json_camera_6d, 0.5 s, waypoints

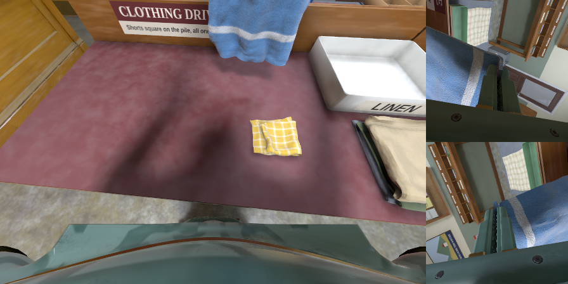R 237 -464 60, 20 -51 83, -11 83 54, 3. L 5 -510 88, 19 -51 84, 11 -84 -53, 3. Base. Head 0 62. Camera 406, 0 -47 -88
{"right": {"position": [0.237, -0.464, 0.060], "rotation": [0.974, 0.198, -0.109, -0.110, 0.834, 0.540], "gripper": 0.003}, "left": {"position": [0.005, -0.510, 0.088], "rotation": [-0.975, -0.195, 0.102, 0.111, -0.838, -0.535], "gripper": 0.003}, "base": [0.000, 0.000, 0.000], "head": [0.001, 1.083]}

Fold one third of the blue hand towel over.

{"right": {"position": [0.237, -0.464, 0.060], "rotation": [0.974, 0.200, -0.109, -0.111, 0.834, 0.541], "gripper": 0.003}, "left": {"position": [0.005, -0.510, 0.089], "rotation": [-0.976, -0.193, 0.101, 0.110, -0.837, -0.535], "gripper": 0.000}, "base": [0.018, 0.119, -0.069], "head": [0.001, 1.083]}
